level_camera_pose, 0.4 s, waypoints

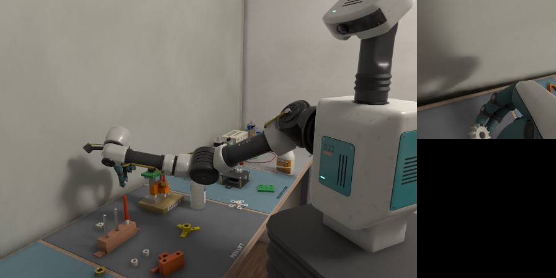R -330 466 1107, 5 100 1, -19 0 98, 22, tips 15 26 124, 24 64 125, 6 63 125, -10 41 58, -22 41 53. Base. Camera 567, 0 26 96, 100 1 0
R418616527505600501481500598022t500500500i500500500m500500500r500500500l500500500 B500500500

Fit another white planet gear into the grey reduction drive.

R418592522500600500473500596007t500507498i500496499m500498499l501499501
